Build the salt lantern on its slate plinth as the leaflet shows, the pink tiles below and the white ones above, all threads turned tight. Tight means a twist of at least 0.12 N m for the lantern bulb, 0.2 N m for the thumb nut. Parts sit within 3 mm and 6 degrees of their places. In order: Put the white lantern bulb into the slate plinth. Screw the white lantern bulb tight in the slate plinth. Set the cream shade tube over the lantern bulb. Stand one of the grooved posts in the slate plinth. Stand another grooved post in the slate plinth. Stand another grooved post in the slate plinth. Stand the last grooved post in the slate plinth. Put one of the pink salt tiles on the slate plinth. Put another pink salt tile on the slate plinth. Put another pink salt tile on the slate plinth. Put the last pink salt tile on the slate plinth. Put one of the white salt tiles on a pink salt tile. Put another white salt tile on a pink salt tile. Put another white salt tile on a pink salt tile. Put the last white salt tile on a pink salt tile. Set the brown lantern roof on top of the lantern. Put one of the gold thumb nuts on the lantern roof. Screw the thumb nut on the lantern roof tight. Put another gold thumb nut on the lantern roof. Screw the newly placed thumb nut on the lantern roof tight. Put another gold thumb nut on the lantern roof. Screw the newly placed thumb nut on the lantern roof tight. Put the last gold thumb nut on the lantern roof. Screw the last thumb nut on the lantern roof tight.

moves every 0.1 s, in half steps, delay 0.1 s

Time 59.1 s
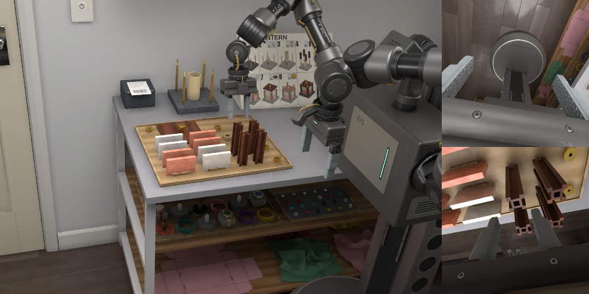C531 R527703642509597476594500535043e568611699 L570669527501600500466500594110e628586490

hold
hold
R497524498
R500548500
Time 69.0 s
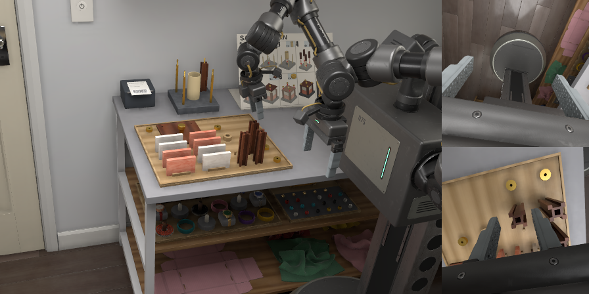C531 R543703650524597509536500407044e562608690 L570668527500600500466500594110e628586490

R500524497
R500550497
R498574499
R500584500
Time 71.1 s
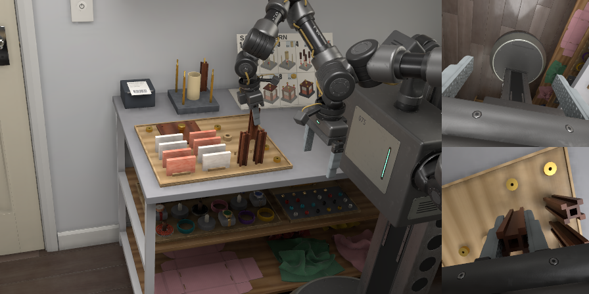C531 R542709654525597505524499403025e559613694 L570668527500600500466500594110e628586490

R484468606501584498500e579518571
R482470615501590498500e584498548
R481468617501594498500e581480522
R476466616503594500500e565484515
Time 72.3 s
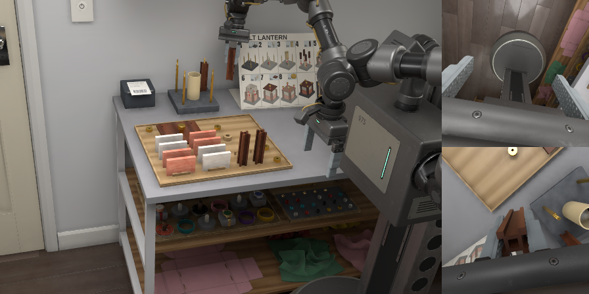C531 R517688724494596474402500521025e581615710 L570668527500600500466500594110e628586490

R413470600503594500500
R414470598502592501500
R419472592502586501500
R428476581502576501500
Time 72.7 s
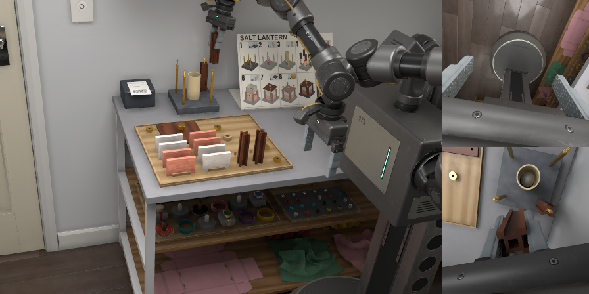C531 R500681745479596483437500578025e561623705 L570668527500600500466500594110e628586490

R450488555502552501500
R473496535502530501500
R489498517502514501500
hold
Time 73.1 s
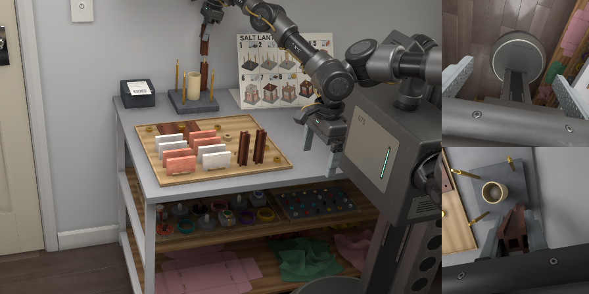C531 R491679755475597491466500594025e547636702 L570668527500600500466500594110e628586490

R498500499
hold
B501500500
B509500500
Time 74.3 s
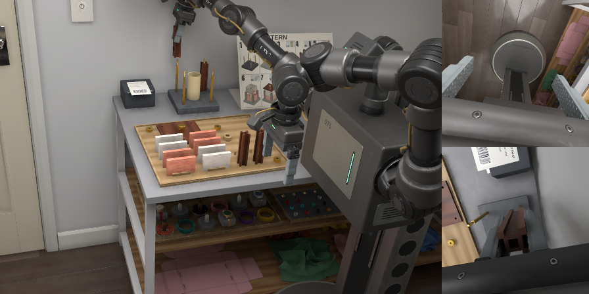C531 R464679746476597492467500594025e522637693 L544669518501600500466500594110e603586481

hold
hold
hold
R496512499
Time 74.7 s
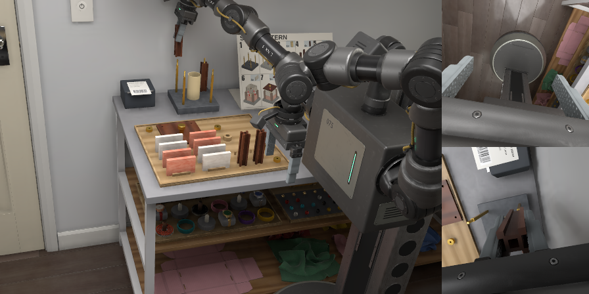C531 R466679746475597492467500594025e522637693 L546668518500600500466500594110e603586481

R497520500
R500522500
R498518499
hold
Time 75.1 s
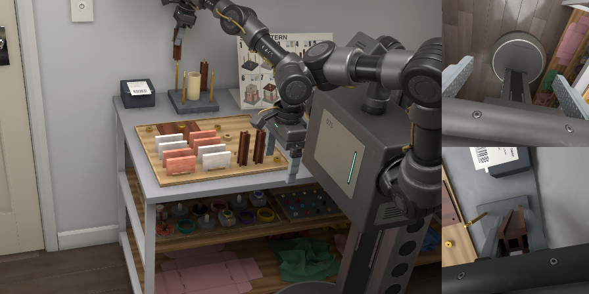C531 R465683746475597492467500594025e521638693 L546668518500600500466500594110e603586481

R498502499500500500500
hold
hold
R500518500
R500540500
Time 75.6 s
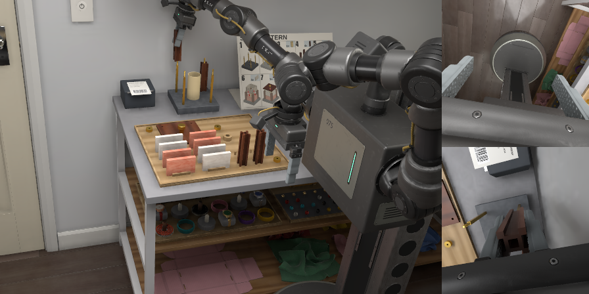C531 R465683746476597492467500594025e521638693 L546668518500600500466500594110e603586481

R498564499
R497580500
R497590500
R498592499
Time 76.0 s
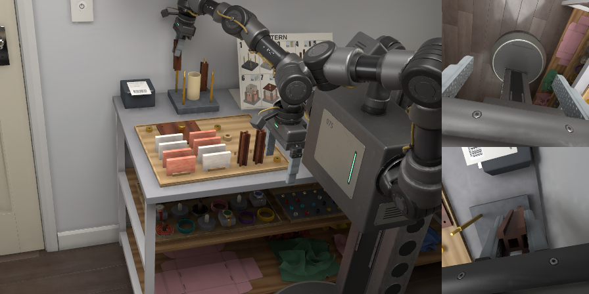C531 R465696746476597492467499594025e523641696 L546668518500600500466500594110e603586481

R497586498
R497574498
R497554498
R497532498e499522507
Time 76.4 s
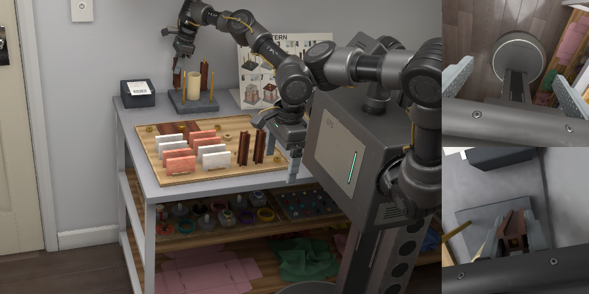C531 R466714746475597492467500595025e527648703 L546668518500600500466500594110e603586481

R497518498e496514502
R496510499500500500511e499506502
hold
hold
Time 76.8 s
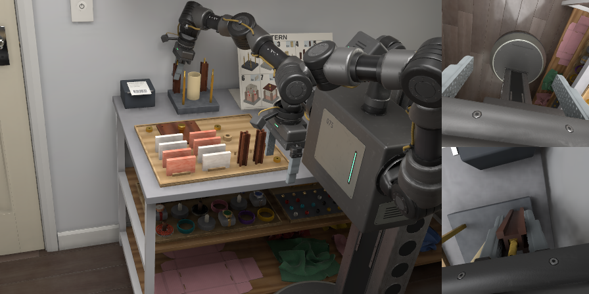C531 R466718746475596492467500595025e528650704 L546668518500600500466500594110e603586481

hold
hold
R504498501
hold
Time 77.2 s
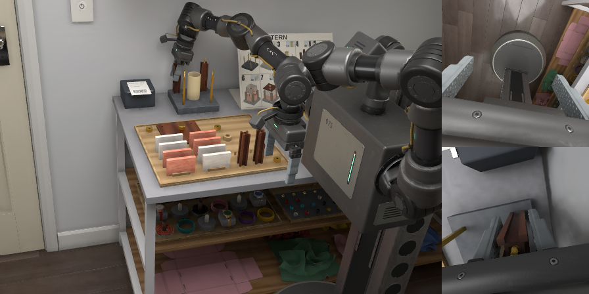C531 R464719746475597492467500594036e527651704 L546668518500600500466500594110e603586481

hold
L499500502
R500496500
R500474500
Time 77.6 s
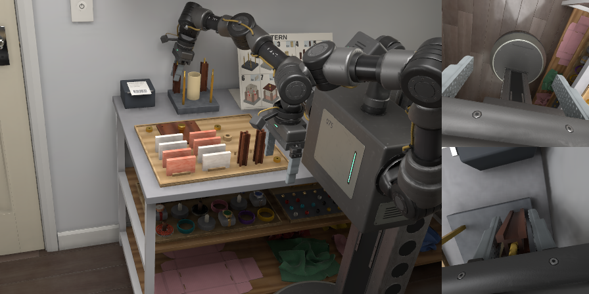C531 R465719746475597492467500594036e528651704 L546668518500600500466500594110e603586481

R498450499 L501500498
R498418496
R501394496
R501384483500496500500
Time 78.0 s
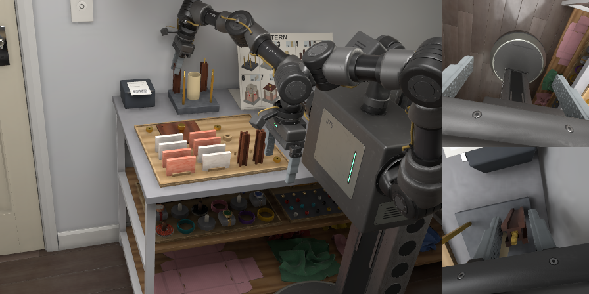C531 R465709746475597492467500595036e525646701 L546668518500600500466500594110e603586481

R500392467500488500500
R499418439500480500500
R500450412500472497500e532426482
R502482390500464497500e564426506
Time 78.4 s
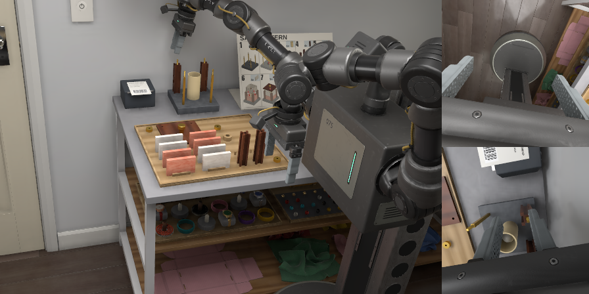C531 R465687739475596490460499592036e524634693 L546668518500600500466500594110e603586481

R504502374498458499508e577442522
R505512370500458500500e561466522
R505518372500458500500
R505520372498456499500 L498500499
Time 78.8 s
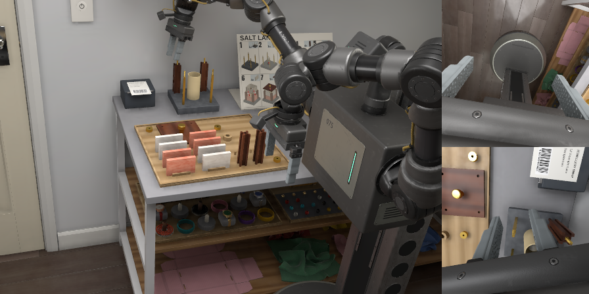C531 R465686713480597484435499576044e537622696 L546668518500600500466500594110e603586481

R511520372498456499500
R519520371497456500500
R527518374497456500500
R535520376498456499500
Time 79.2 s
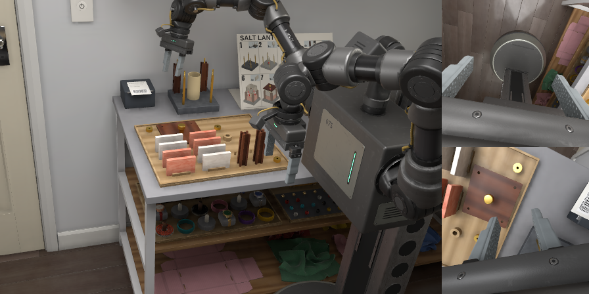C531 R467690686486597479415499552044e541621698 L546668518500600500466500594110e603586481

R540520377498456499500
R546522379498456499500
R552520381498458499500
R558520383498458499500
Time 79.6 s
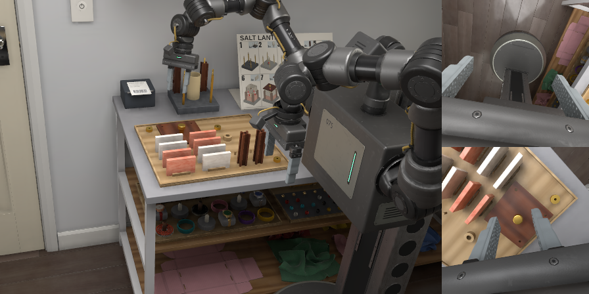C531 R475694660494597476402499522044e540620696 L546668518500600500466500594110e603586481

R561520385498456499500
R564520388497456498500
R566520389497458498500
R560518397497462498500
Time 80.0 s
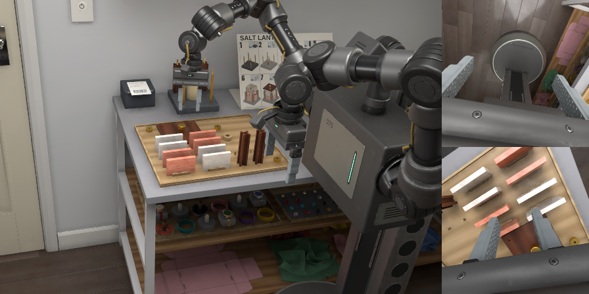C531 R488698636502597476400500490044e537617691 L546668518500600500466500594110e603586481

R551516411498466499500
R535518439498476499500
R520518465498486499500
R508512483
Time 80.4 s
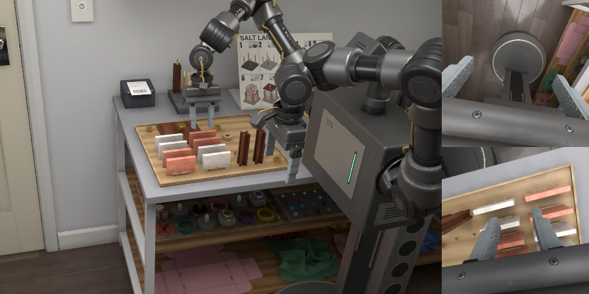C531 R498702617508597477406500466044e531613682 L546668518500600500466500594110e603586481

hold
R500500500
hold
B499500500
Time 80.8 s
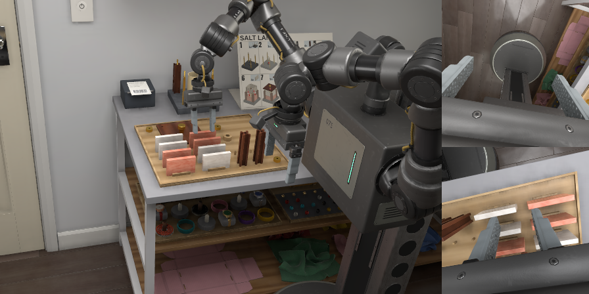C531 R499703615509597477407500464044e529614681 L546668518500600500466500594110e603586481

B491500500
B477500499
B462500499
R510494503499500502500 B452500499
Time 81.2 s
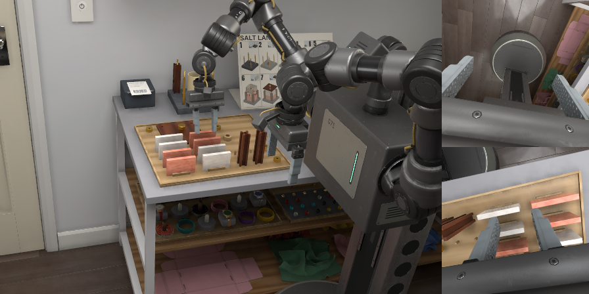C531 R502704616510597477407501464044e534614683 L548669519501600500466500594110e607586483

B446500500
B447500500
B455500500
B466500499
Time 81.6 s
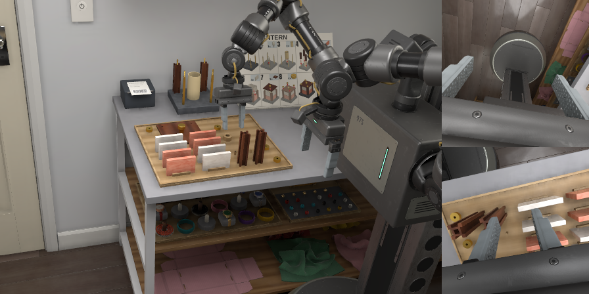C531 R525703625509597476407500464044e555614691 L571668528500600500466500594110e628586490

B482500499
hold
hold
hold
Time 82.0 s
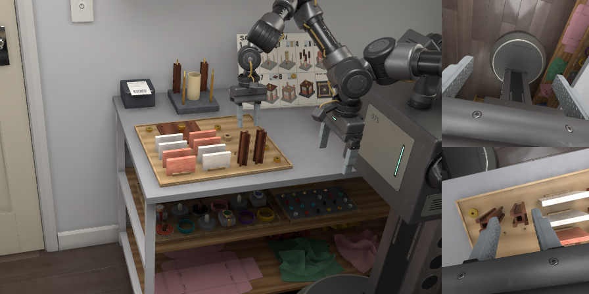C531 R534703628509597476406500465044e564614694 L580668531500600500466500594110e637586494

hold
hold
hold
hold
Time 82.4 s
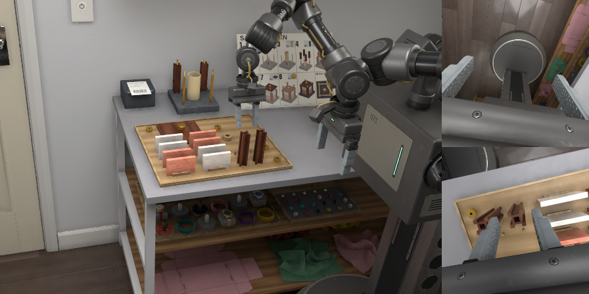C531 R533703628509597476406500465044e564614694 L580668531500600500466500594110e637586494

hold
hold
hold
R503522500
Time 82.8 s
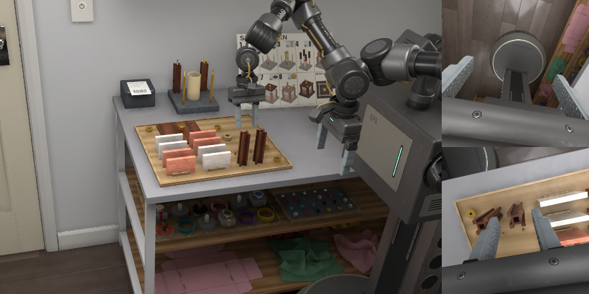C531 R533703628509597476406500465044e564614694 L579668531500600500466500594110e637586494

R503548500
R502574501
R500582500
R502570501
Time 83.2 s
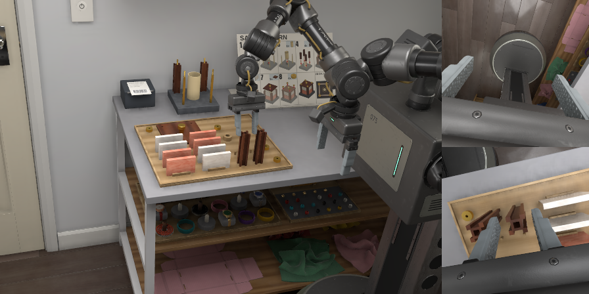C531 R533712628509597476406500465044e559618694 L579668531500600500466500594110e637586494

R502548501
R500524500
hold
hold
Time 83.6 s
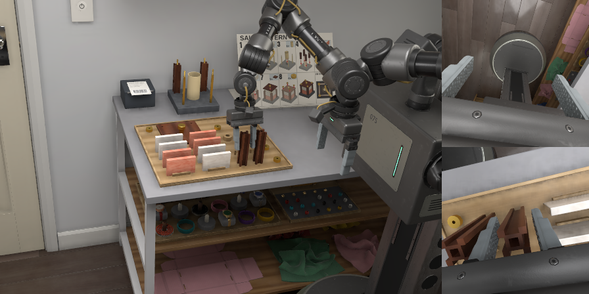C531 R534724628509597476406500465044e554623692 L579668531500600500466500594110e637586494

R501498498500500500472
hold
R500500500
hold
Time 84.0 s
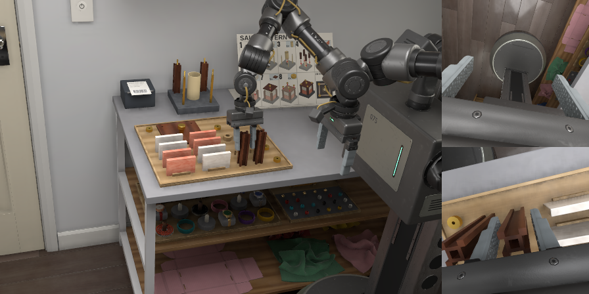C531 R534724628509597476406500465034e554623692 L579668531500600500466500594110e637586494

hold
hold
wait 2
R500476500
R500452503
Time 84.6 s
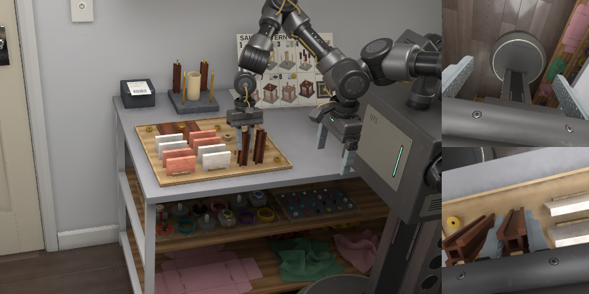C531 R534723628509597476406500465025e554623692 L579668531500600500466500594110e637586494

R497432513
R491426531
R482436562
R470450591
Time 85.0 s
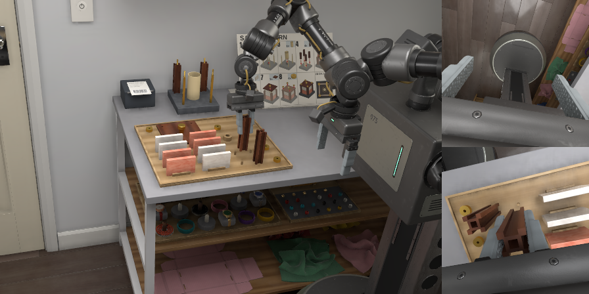C531 R532709633509597476406500465025e561618696 L579668531500600500466500594110e636586494

R467460608500502500500
R465462614
R463460616
R463460616
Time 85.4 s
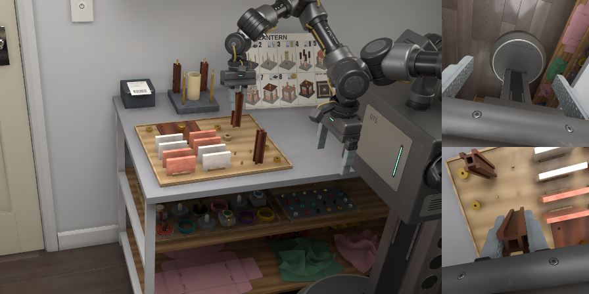C531 R525700656509596475406499466025e573618706 L579668531500600500466500594110e637586494

R464460619
R463460620503502500500
R464460619
R462462617
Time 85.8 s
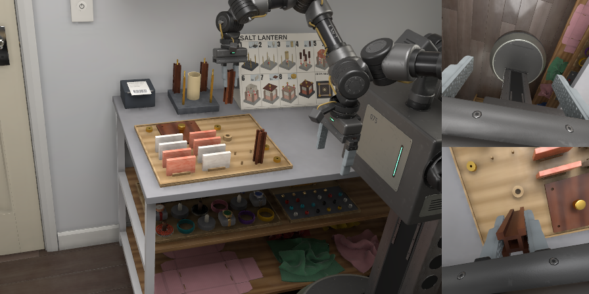C531 R518691681509596475406500466025e577614706 L579668531500600500466500594110e637586494

R462460617
R462462617503502500500
R462462617
R462462615
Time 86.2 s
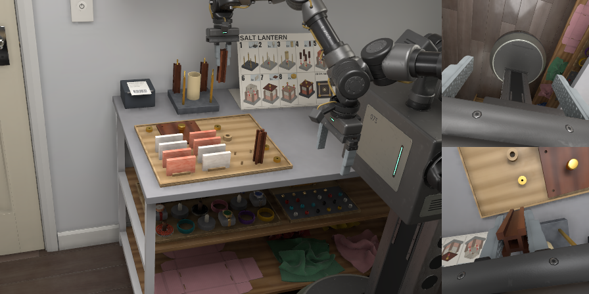C531 R510682706508596475405500468025e569610695 L579668531500600500466500594110e637586494

R467466601502500501500
R476478580
R485498552
R493516525
